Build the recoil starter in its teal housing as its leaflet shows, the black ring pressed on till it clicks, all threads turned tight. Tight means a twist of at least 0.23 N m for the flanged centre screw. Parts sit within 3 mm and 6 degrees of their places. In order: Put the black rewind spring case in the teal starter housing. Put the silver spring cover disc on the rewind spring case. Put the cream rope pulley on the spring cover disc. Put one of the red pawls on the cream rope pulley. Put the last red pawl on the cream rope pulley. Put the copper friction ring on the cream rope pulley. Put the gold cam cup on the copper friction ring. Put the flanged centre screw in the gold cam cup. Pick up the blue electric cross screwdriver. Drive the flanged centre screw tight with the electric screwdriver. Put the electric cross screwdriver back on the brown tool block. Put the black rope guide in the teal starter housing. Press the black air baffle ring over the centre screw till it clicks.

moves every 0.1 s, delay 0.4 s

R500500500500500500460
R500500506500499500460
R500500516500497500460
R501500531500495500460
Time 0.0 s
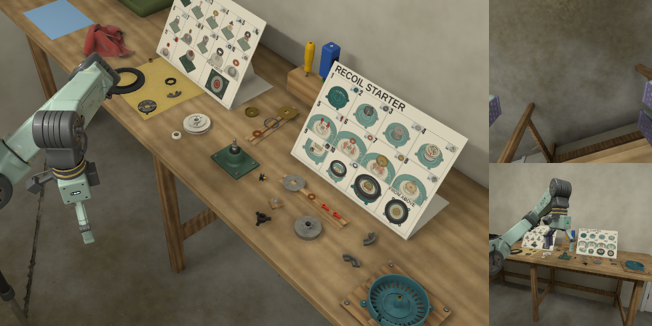C545 R421727432500600500468500595120e416700515

R501500543500493500500e470505536
R501500551500491500500e458503542
R501500555500490500500e449500541
R502500556500490500500e446501537
R502500555501491501500e444497530
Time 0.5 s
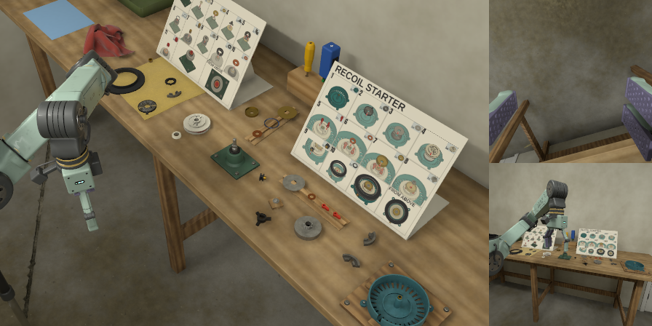C545 R422727441500600500463500593093e413702521

R501500555501491501500e441495524
R501500556501490500500e445499520
R501501556501490500500e448500515
R502503556501491500500e454502511
R502505556501490500500e454500507
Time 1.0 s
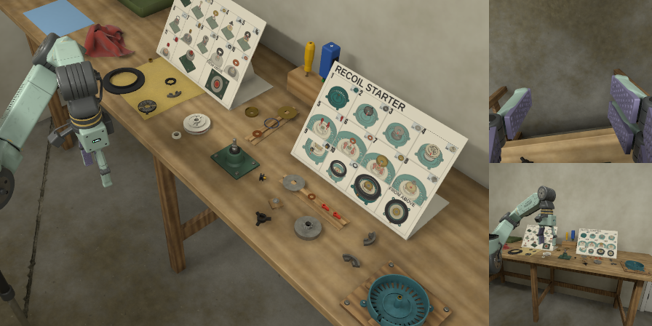C545 R423727470500600499447500585074e387704542

R502506556501490500500e459500504
R502508555501491500500e462497500
R502510555501491500500e466498499
R502512555501490500500e475504501
R502513554501490499500e483512504
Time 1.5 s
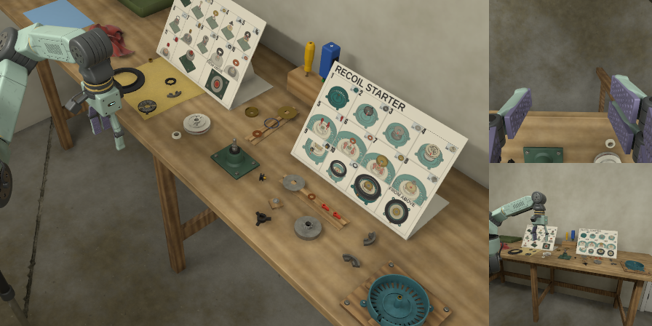C545 R423729500500600499433500574074e359704550

R503515553501491499500e483504500
R503517552501491500500e484497497
R502518552501490500500
R502520552501490500500
R502521552501490500500
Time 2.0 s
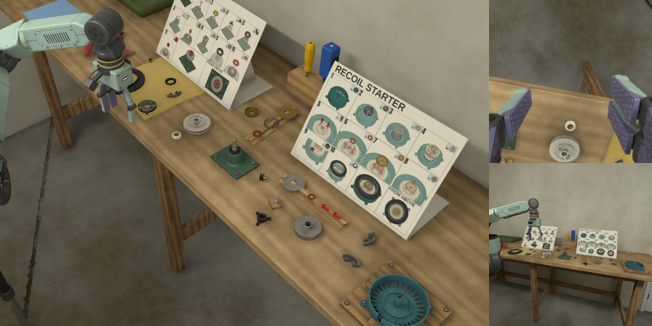C545 R424735529500600499421501561074e344706551

R503521551501491500500
R503522550501491499500
R503524550501491499500
R503526549501490500500
R503529547501490500500
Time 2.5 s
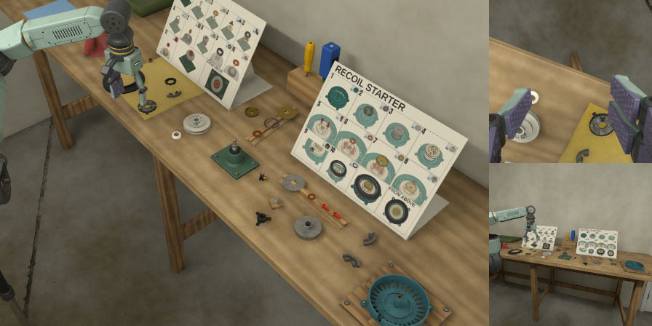C545 R425745557500600499411500546074e339710552

R503532543502491500500
R503536538502491500500
R503535528501492500500
R503530515501494500500
R503519505501497499500
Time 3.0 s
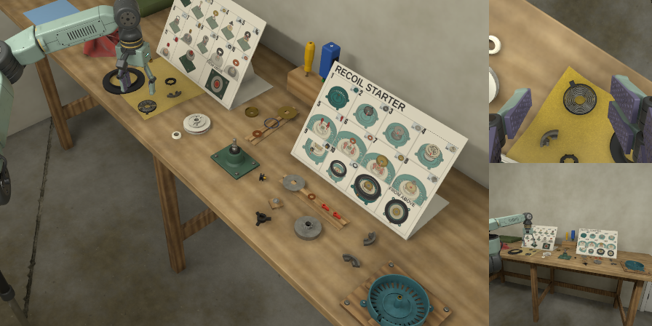C545 R426759583500600499405500530074e342717554

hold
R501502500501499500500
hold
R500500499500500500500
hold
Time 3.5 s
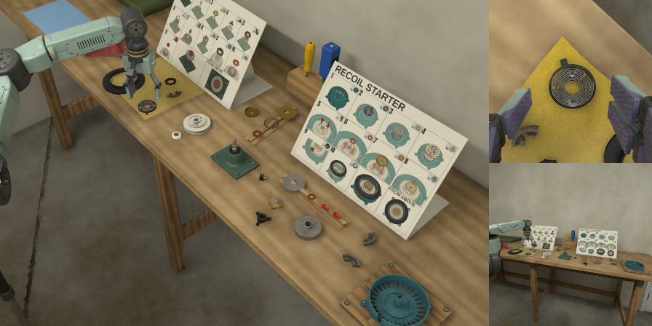C545 R426773594500600500402500520074e345725556

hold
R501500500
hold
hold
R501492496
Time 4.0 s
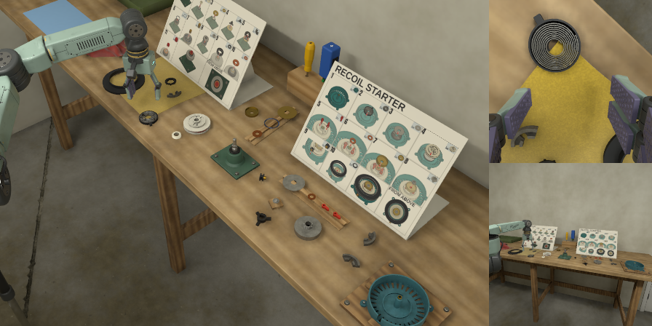C545 R426773594500600500402500519074e345725556

R502485490
R505487477
R507497467
R506508472
R504514484
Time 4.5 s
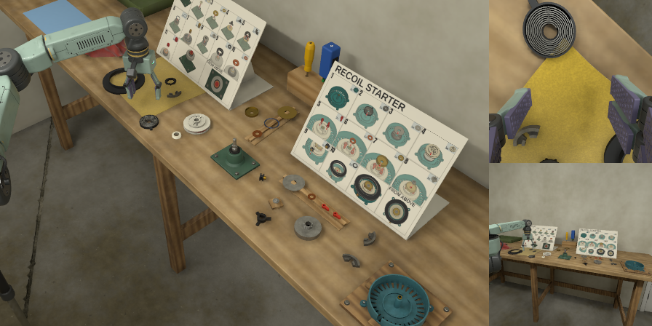C545 R427771592500600500402500519074e345725556

R502512494
hold
hold
hold
R500507497
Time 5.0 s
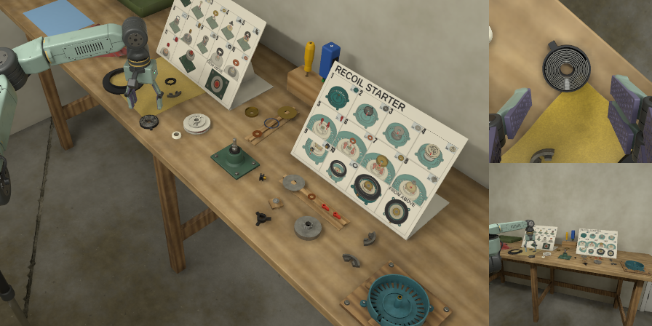C545 R429773581500600500402500519074e343724556

R501515495500501500500
R501519494
R501519494500501500500
R500516496
R500514498
R500511500
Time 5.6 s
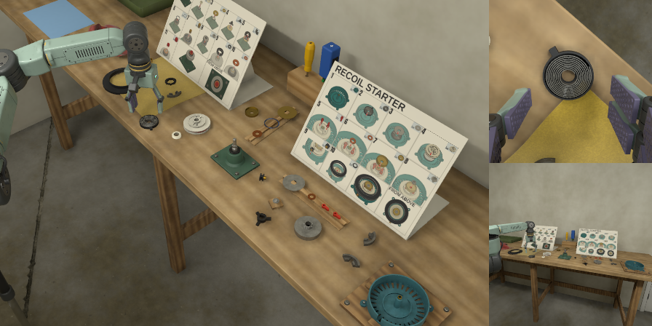C545 R430776579500600500402500520074e343726556

R500507501
hold
R500500500
R500500500500500500482
hold
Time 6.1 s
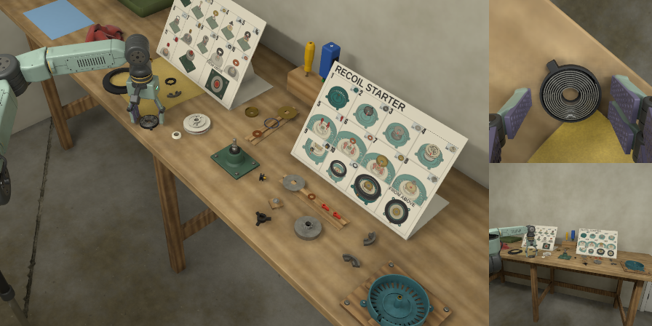C545 R430784578500600500402500521074e342730557

hold
hold
hold
hold
R500500500500500500496
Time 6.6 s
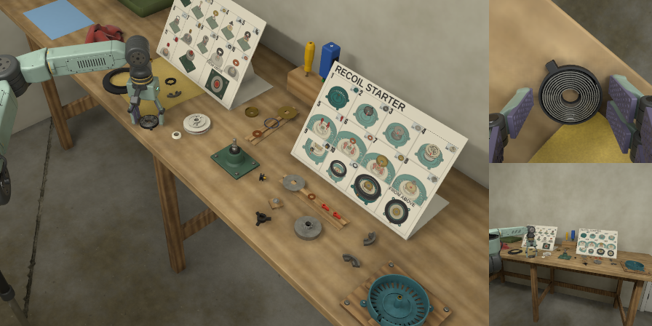C545 R430785578500600500402500521068e342730557

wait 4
R500497500
R500494500
R500490500
R500486500
R500482499
R501477496
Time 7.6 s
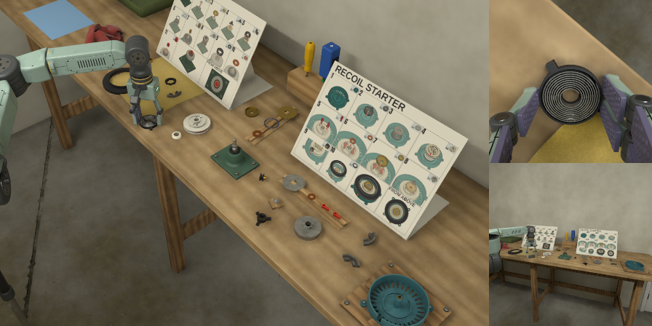C545 R430785578500600500402500521059e342730557

R502468488
R503462479
R505466466
R507473456
R507484450
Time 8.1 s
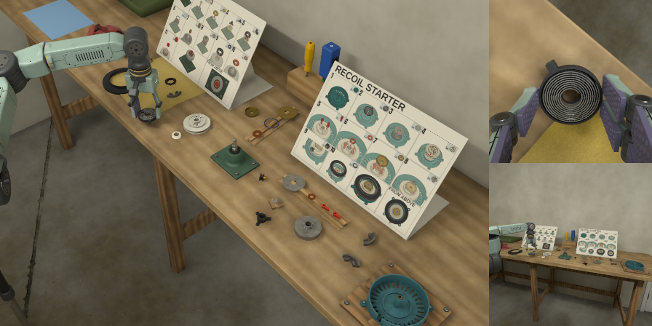C545 R430776577500600500402500521059e342726556

R507491447
R508497445
R508499446e512491498
R508500445e514489497
R508500446
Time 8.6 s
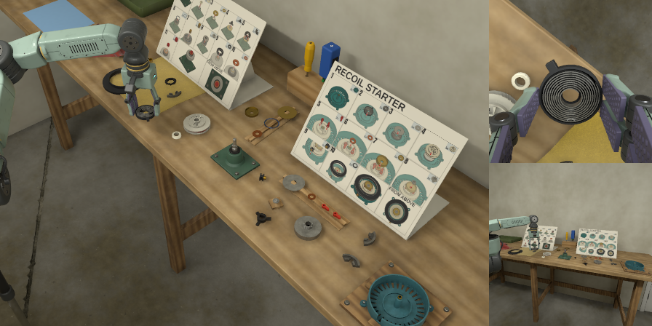C545 R432761559500600501402500521059e344717554

R508500445
R508500446
R508500446
R508500447
R508500445e536497494
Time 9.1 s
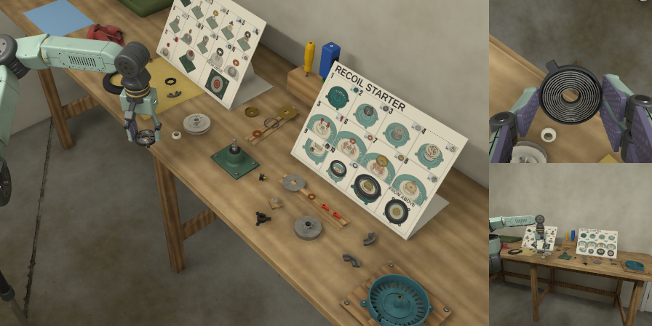C545 R437760527500600501402500521059e353711553

R508500445e541504494
R508500446e541500490
R507501446e541496486
R507500448e545504485
R507500450e544506484
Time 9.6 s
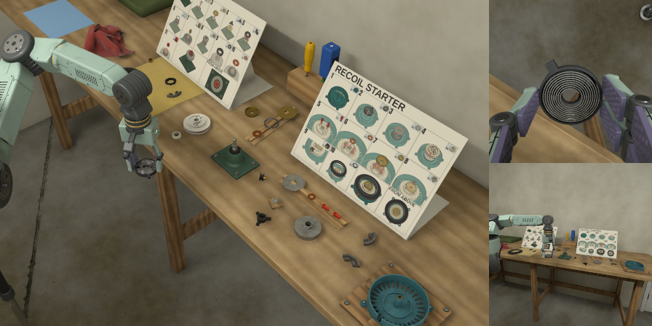C545 R440760501500600501402500520059e366707550

R506500461
R504500472
R502500486
hold
hold
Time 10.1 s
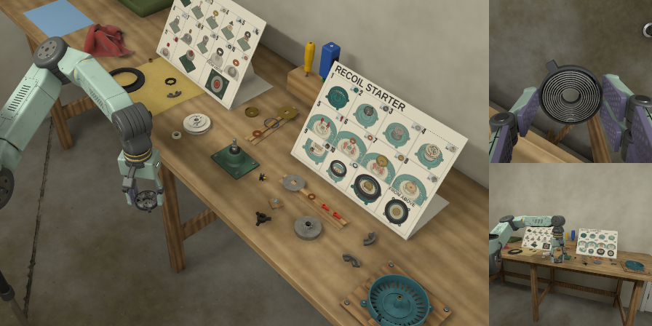C545 R444760473500600501402500521059e388708543

R500499500
hold
hold
B502499501
B507495504
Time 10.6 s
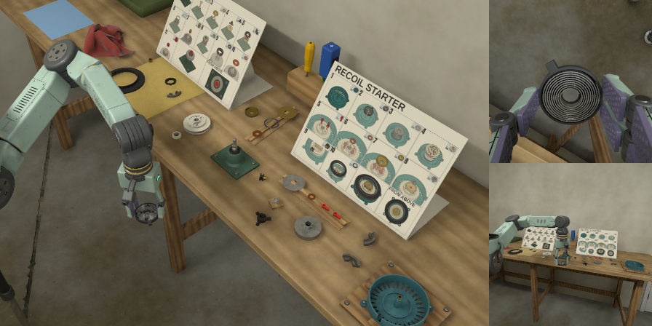C545 R445760465500600500402500521059e394707539

B515490509
B524485514
R501501500500500501500 B532480519
B539475523
B544472527
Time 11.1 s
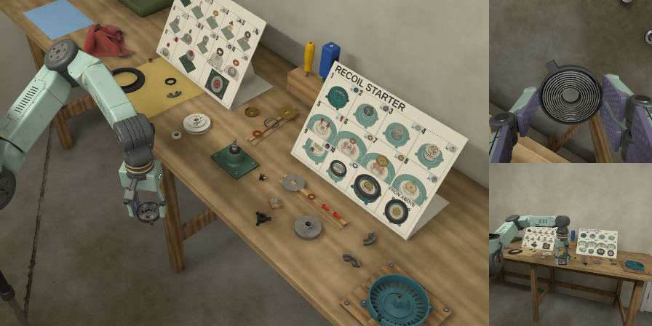C545 R447760466501600500402501520059e395707539

B549469530
B553467532
B558464535
B560463536
B560462536
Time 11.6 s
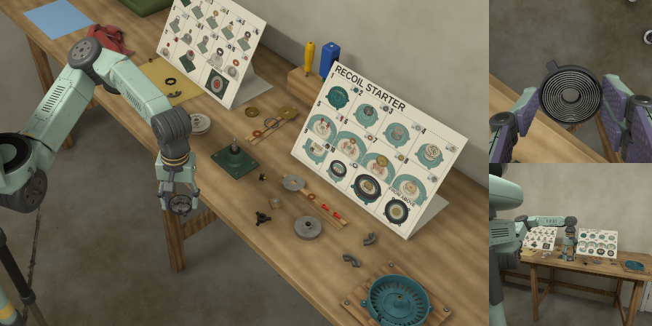C545 R470760474500600500401500511059e412707543

B560463535
B558464535
B554466533
B551468531
B547471528
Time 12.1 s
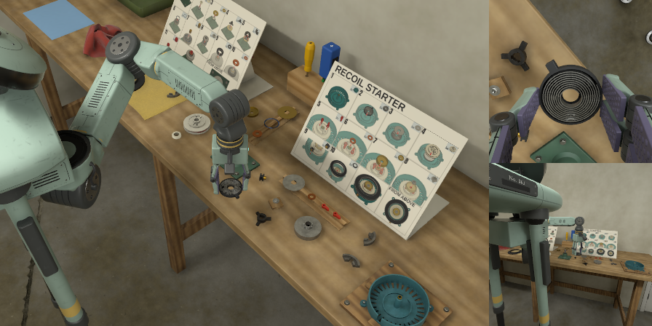C545 R499760488500600500400500499059e431707548

B540475524
B534478520
B526483516
B518488511
B510494506
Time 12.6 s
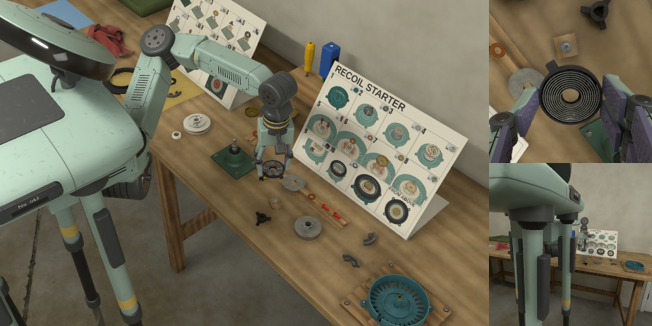C545 R525760504500600500401499488059e451707557

hold
hold
hold
hold
hold
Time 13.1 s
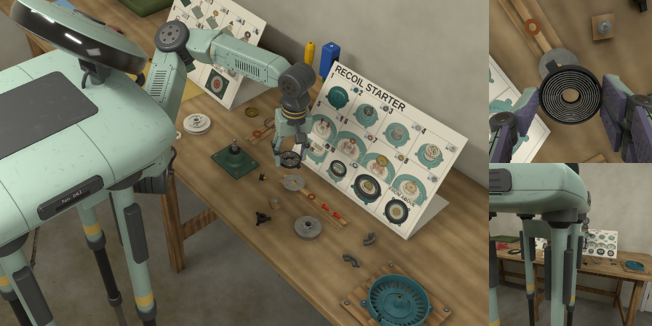C545 R535760512500600500401500483059e460707561

R505499491500496500500
R511499480500492500500e523502496
R519500468500486500500e536503493
R524500460500481500500e547505488
R527500455500479500500e551503483
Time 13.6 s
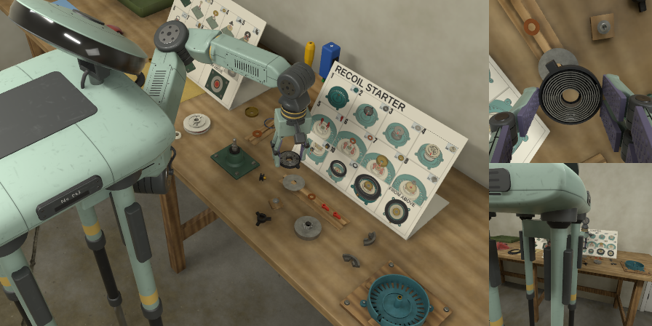C545 R535760511500600500402500482059e460707561

R528500452500479500500e550498477
R528500451500479499500e550502474
R528500450500478499500e548502471
R529500450500478499500e544498467
R529499451500478499500e543504465
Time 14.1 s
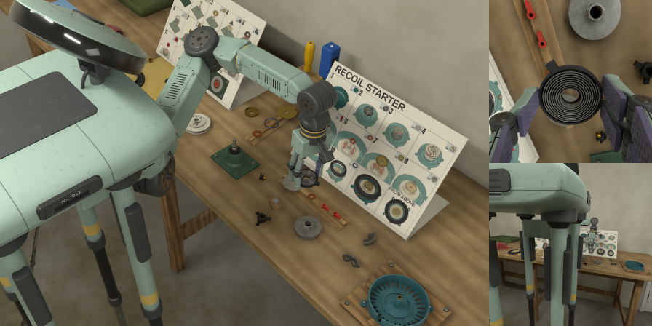C545 R546760492499600500411499454059e480708556

R528500451500478499500e541506463
R528501452500479499500
R528500452500479499500
R529499451499478499500
R529500452499478499500
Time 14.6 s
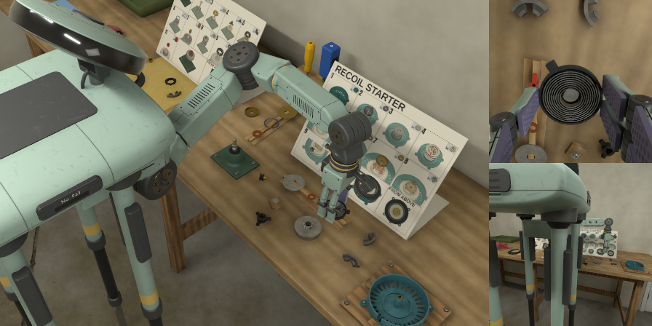C545 R561760465499600500437500423059e505708539

R529501451500478499500
R529502451500479499500
R529503452500479499500
R528508454500478499500
R525512458500479498500
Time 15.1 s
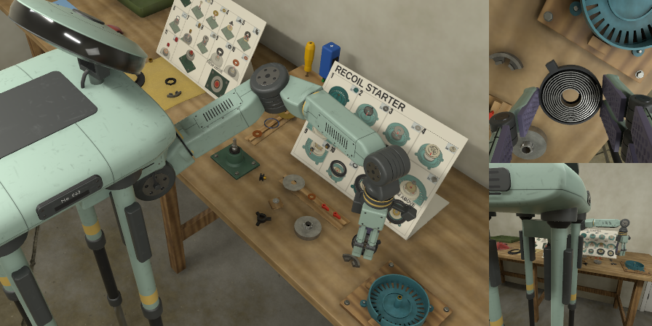C545 R576760439499600500472500404059e522707514

R518516471500484498500
R511518483499489499500
R506515494499494499500
R503510499
R500505501
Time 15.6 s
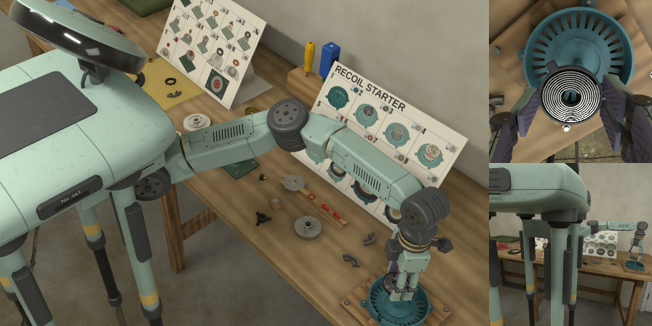C545 R589764415499600501510501400059e531710485

R500504501
hold
hold
hold
hold
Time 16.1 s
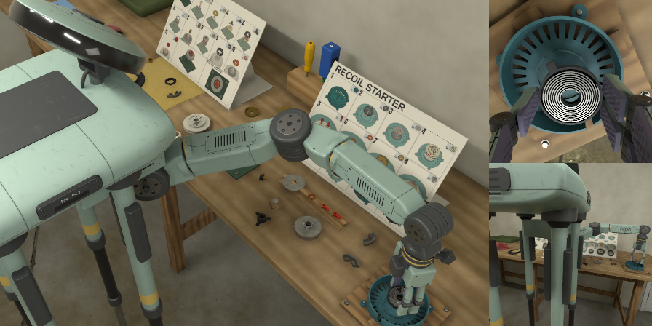C545 R591770412500600500517500402059e532714480

hold
hold
R499501500
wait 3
R500500501
R501502503
R502503504500499500500
R502503505
R501503505500499500500
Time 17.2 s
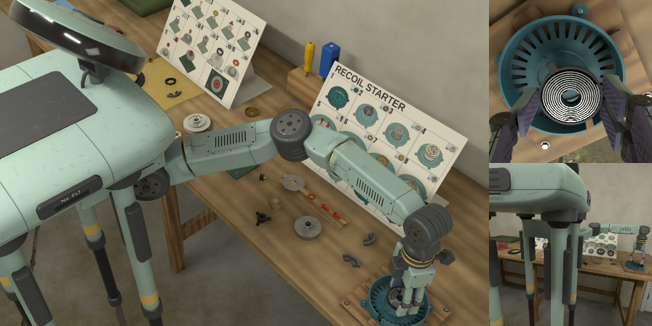C545 R591771413500600500517500402059e532714481

R501503504500499500500
R501503502
R500504500
R500504500
R500505500
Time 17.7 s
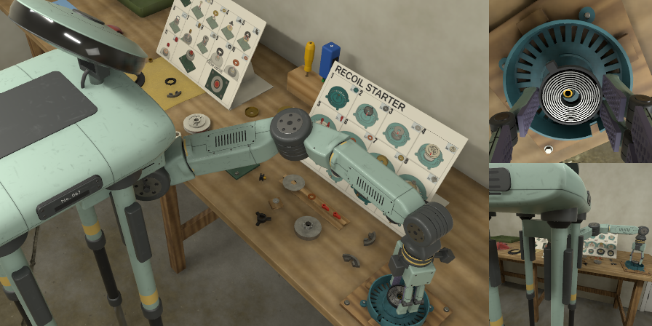C545 R592772415500600500518500402059e532715482

R500505500
R500506500
R500506500
R500506500
R500505500
